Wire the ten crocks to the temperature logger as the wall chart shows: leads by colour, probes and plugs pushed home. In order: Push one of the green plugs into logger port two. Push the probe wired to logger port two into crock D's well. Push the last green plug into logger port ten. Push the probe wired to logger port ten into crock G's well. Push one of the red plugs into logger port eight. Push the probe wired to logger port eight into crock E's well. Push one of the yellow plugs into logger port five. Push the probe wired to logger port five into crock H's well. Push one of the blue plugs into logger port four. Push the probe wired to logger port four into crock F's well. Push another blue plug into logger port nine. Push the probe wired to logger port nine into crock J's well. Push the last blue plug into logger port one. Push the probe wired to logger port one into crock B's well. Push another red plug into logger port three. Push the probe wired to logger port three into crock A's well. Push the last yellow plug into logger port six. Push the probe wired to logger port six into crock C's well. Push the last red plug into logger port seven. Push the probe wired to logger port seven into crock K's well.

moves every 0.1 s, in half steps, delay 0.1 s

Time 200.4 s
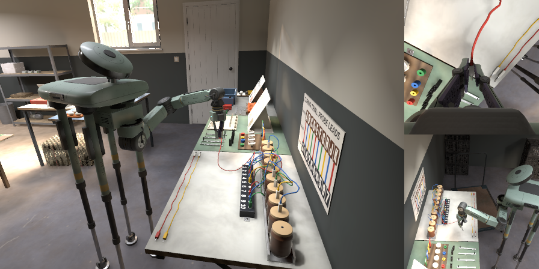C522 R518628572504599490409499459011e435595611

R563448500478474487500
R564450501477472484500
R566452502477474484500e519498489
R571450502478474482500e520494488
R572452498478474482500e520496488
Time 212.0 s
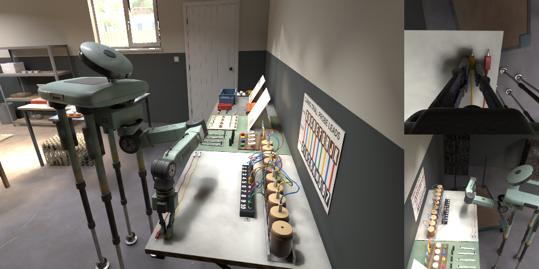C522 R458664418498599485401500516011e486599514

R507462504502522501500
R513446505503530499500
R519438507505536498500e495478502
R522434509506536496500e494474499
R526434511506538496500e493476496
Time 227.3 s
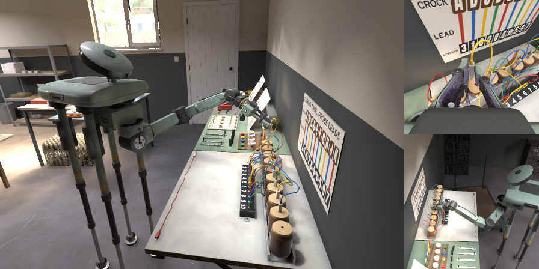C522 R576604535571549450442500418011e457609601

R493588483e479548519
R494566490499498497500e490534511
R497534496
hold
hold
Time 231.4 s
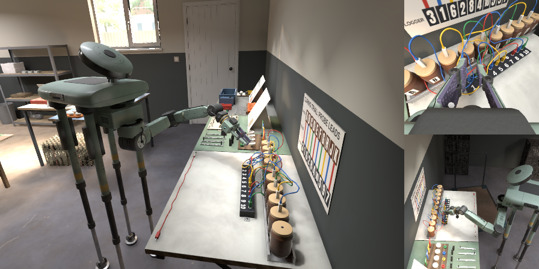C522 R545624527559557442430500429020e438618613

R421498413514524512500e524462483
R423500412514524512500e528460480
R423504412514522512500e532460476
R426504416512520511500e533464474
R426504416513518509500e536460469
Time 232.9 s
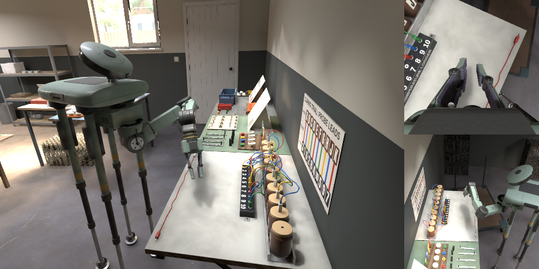C522 R484631459512587453403500475020e469588580

R424524419516520504500e552502387
R427526423514520503500e545510384
R427528423517520502500
R428532421518522500500
R432538421520524501500e520522362
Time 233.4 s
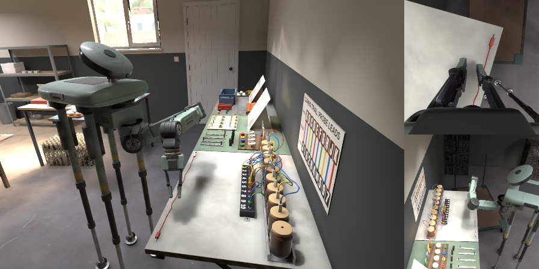C522 R464638437502594467400500493020e483589549

R438546424522526500500e513534359
R452548435521524499500e499522381
R470538453515520496500e492508418
R488522476508514497500e494506454
R497510492e498504486
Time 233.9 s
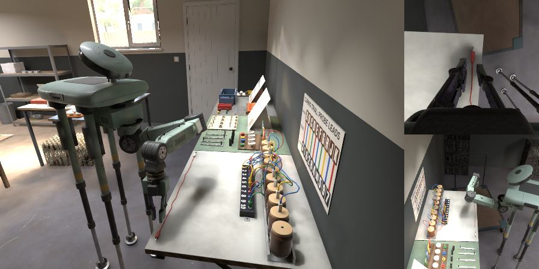C522 R451649420498599484401500515020e485593516

hold
hold
hold
hold
R500532500
R498564499
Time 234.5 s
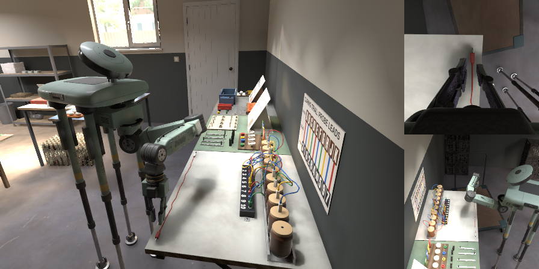C522 R451650420498599484401500516020e484594514

R498566499502500501500e506526496
R498550499e504516497
R500530500
R502518501
hold
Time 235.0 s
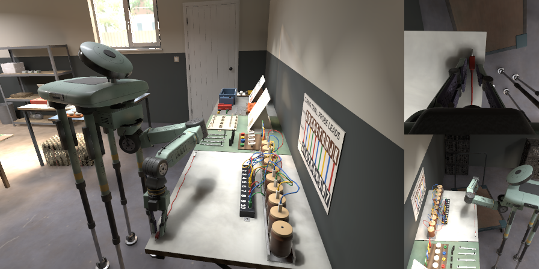C522 R451664420498599485401500516020e486600513

hold
R500500500500500500480
hold
hold
hold
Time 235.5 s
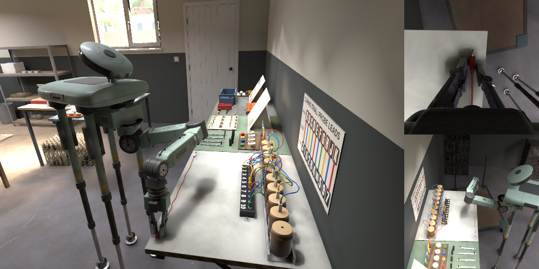C522 R451664420498599485401500516015e486600513

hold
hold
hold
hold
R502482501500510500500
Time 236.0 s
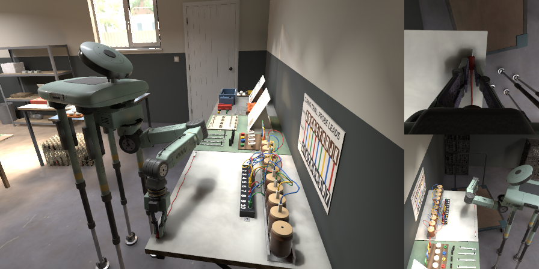C522 R451664420498599485401500516011e486600513

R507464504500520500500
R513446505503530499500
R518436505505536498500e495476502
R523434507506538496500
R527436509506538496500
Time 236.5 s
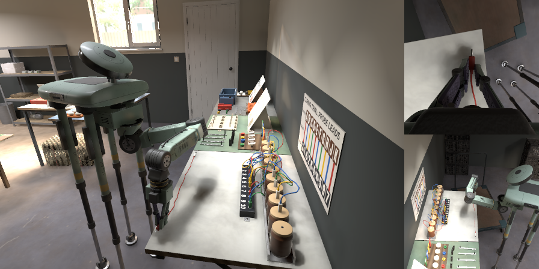C522 R453653421495599487407500536012e485597514

R533438510509536496500
R538440513510536494500
R542440514511536492500e489470495
R546444516512536490500e487468494
R552448517511536488500e487470494
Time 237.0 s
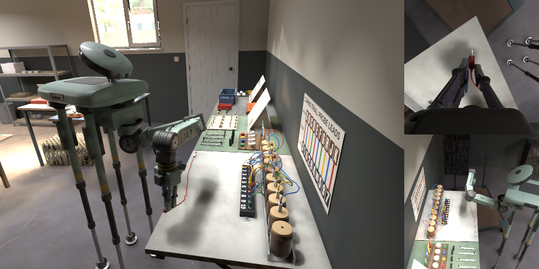C522 R463636424497600497425500566011e483591513

R557450520512534486500e489472499
R563452523511532483500e489470504
R563454525512532481500
R564460528511532479500
R568464530512530477500
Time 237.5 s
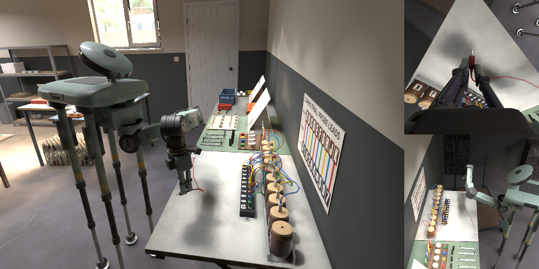C522 R478623430510599506450500586010e481584513

R571468531511528474500e492474525
R572472534510528471500e492472534
R571476536508526471500e495478542
R573480537506524470500e498484548
R571486538506522470500e498486553
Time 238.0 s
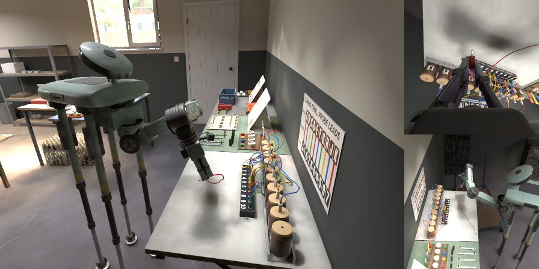C522 R498614439536593509475500597010e479577521

R571490542505520467500e500492558
R568496543504518466500e511518559
R566500542502518465500e511526562
R566506542502516465500
R563510543501514462500e507530566
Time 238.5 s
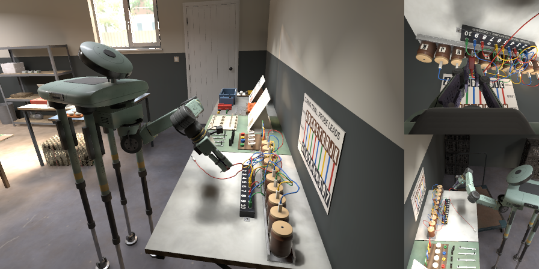C522 R517612450564577504494500600010e480579537

R559518543499512462500e511546566
R556526544499510462500
R554532545499510462500
R546538541498508463500
R543554539497506462500
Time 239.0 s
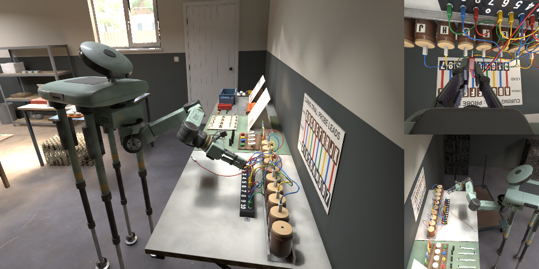C522 R533617462586550496505500600010e481587555

R537568537497506461500
R527582531497504465500
R517592524496502471500
R508584515498502481500
R502558505500502491500
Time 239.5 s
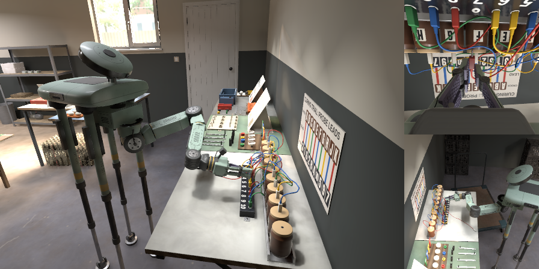C522 R541637472598520491509500600010e482601564

R501530503499500497500
R500510500
R500502500
hold
hold
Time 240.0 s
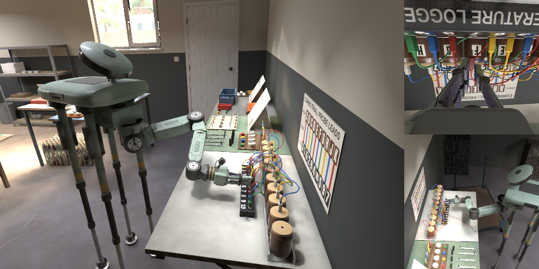C522 R541645472598516491510500600010e483606564

hold
R500498500
R502498501
hold
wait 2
R496472500500498504500
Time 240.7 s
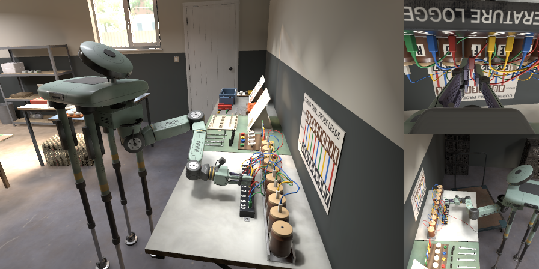C522 R542645473598516491510500600010e483606564

R491446500502494510500
R483436498503488521500e494452490
R475440496502484528500e496454480
R470450494500482531500
R468462493499478533500
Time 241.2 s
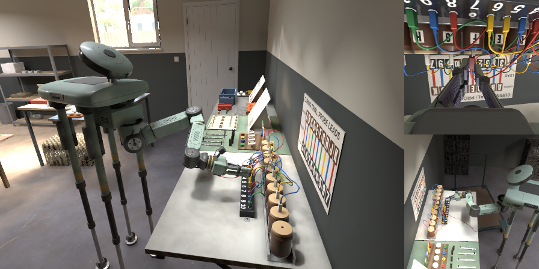C522 R537631472595532500500500600010e482596561

R469472491499478533500
R467480490498478530500
R468484488496476530500
R469488487495474529500e504478448
R469492487493474528500e497466452
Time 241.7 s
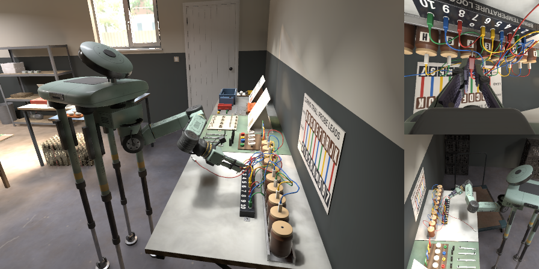C522 R529625470581556515482500598010e484594551

R469494487493474528500e493462456
R470498485491474527500e494468459
R471500483489472526500e498486463
R470502485490474524500e500494464
R471506483488472523500e496486469
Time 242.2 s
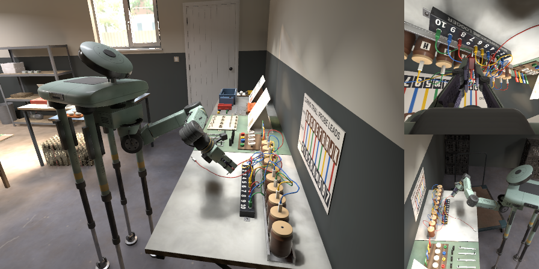C522 R520624465556578528456500590010e483586537

R469508482487472521500e496488471
R469510482487472521500e502504474
R470514480487470518500e499496479
R470516480485470517500e497494483
R468518479483468516500e502506487
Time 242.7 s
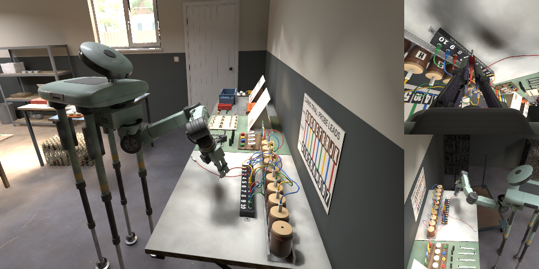C522 R512627461535589530435500576010e483584531

R468522479484468514500e507520490
R469526478485468512500e510524494
R468530475483468512500e511526496
R468536475483468512500e510526498
R465542476484468510500
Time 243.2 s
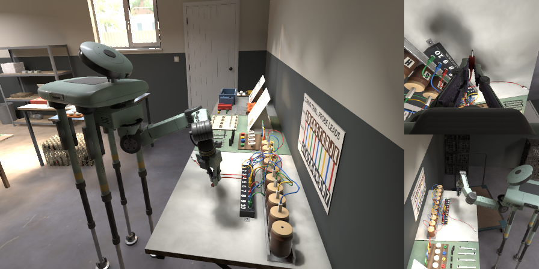C522 R504633454515596523415501553010e484588529

R466552474485466508500
R469562473486466506500
R471578474487468504500e512542504
R473588478487472503500e511544510
R483580485492482503500e509540504
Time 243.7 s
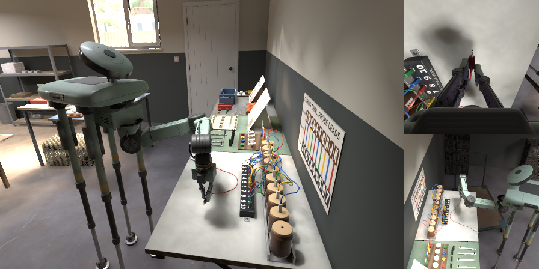C522 R495649447503599512403500525010e487598529

R492558494496492503500e506532501
R496536498e504520502
R500520500498500499510
hold
hold
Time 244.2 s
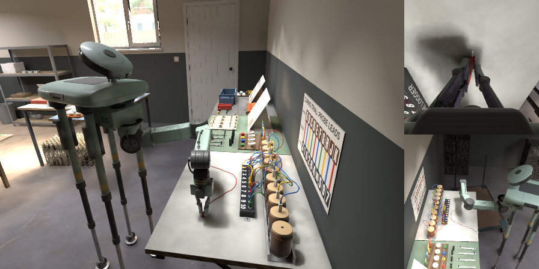C522 R492663445501600508401500516014e489605530

hold
R502504501498500499500
R503502504487500503500
R501498507475500505500
R502498510469500504500
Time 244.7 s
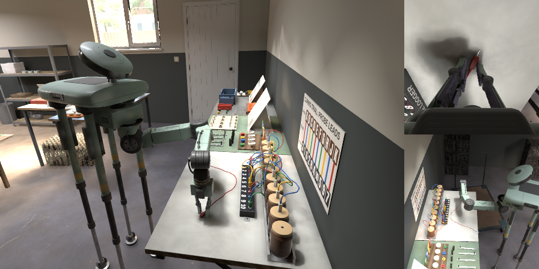C522 R493663445501600504401500516021e489607533

R503498508470500505500
R503498504482500504500
hold
hold
R500502500500500500500
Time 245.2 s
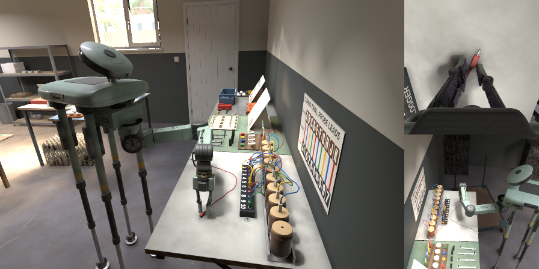C522 R493663447497599485401500516021e489613546

hold
R500502500500508500500e499494502
R500502500500522500500
R501502498500532500500
R502502496500536500500
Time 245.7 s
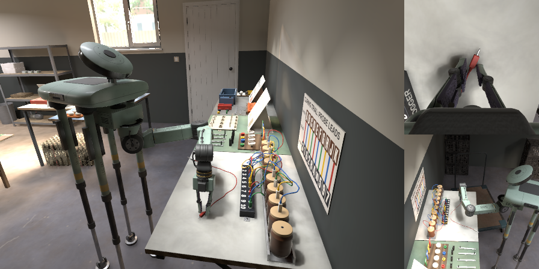C522 R493663447496599485403500524021e489613546

R500502496500538500500
R499502497500538500500
R501504498500530500500e501500494
R501506498500514500500
R500504500
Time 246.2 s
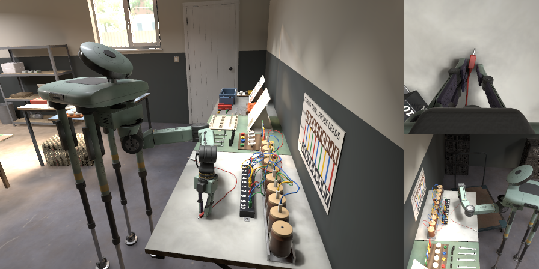C522 R493664446491599487416500554021e489615543

R500504500
R500504500500500500500
R500504500500500500479
hold
hold
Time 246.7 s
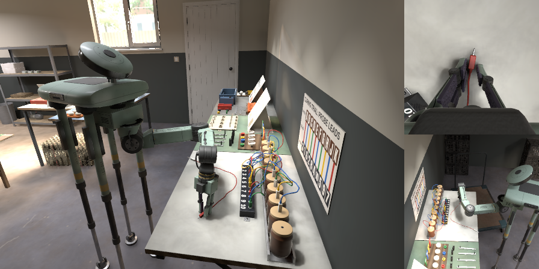C522 R493664446492599487417500555019e489615543

hold
hold
hold
hold
hold
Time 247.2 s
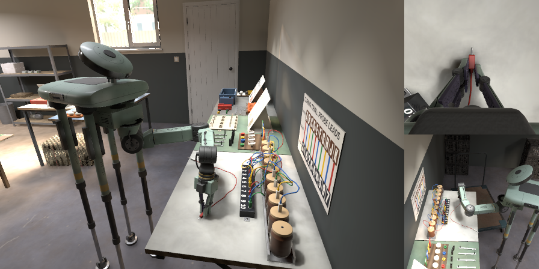C522 R493664446492599487417500555011e489615543

R500478500503508499500
R504450502505518498500
R508426502507526495500
R511416501508532493500e496448471
R517412502510536489500e493438470
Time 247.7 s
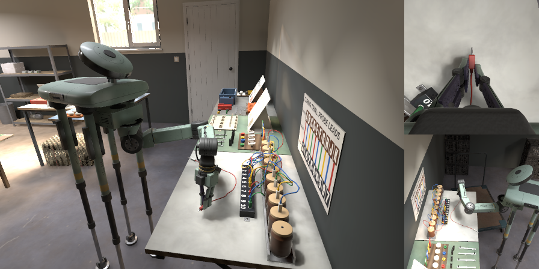C522 R494653446493599492426500567011e489610540

R521418502512534486500e490440470
R527424505513532484500e487438473
R529426505511532483500e480426481
R532434507512530481500e478430487
R534440508511528479500e481446488
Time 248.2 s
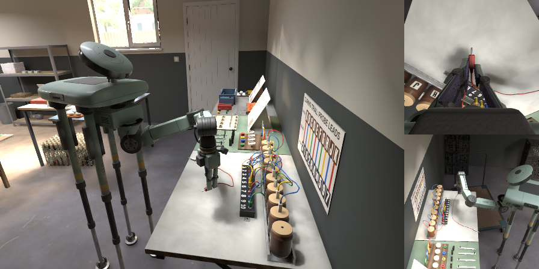C522 R501631448506600503451500587011e486593533

R538448510510526476500e485460495
R539452511509526473500e487468500
R540458514510524471500e491482504
R542462514508522471500
R541470516506520470500
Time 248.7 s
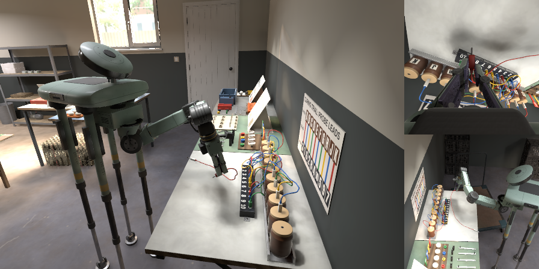C522 R512618451530595508474500596011e482582532

R542474519506520470500
R542480519505520467500
R542486519504518466500
R541494521504516466500e499504542
R539498524502514465500e507524544
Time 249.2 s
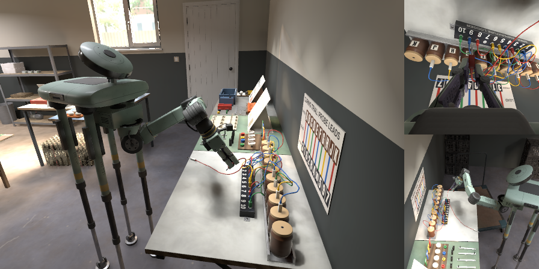C522 R523612456558581505491500600011e480579540

R539504524500512464500e511538546
R538512526500512464500
R537518525500510464500
R534524526498510463500e503538548
R531532527498508463500e508556547
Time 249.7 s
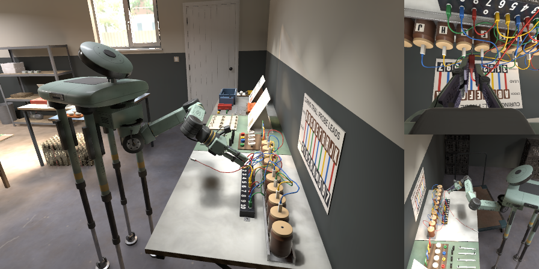C522 R534614463582557498503500600011e480585553

R529542528498506463500e504552545
R526556529498506463500e499542542
R522568527497506465500
R517584524496504469500
R511592519497502474500
